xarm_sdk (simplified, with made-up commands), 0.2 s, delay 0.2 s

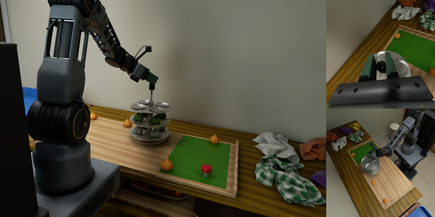R 548 -53 297, 55 -67 -50, -77 -64 1, 23. Base. Camera -344 -404 466, 91 30 -30, 33 -94 7
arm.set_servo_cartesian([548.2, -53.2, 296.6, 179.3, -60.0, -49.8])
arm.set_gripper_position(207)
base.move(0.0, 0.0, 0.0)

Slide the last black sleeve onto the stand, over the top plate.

arm.set_servo_cartesian([548.5, -52.8, 285.9, 179.3, -60.0, -49.7])
arm.set_gripper_position(3)
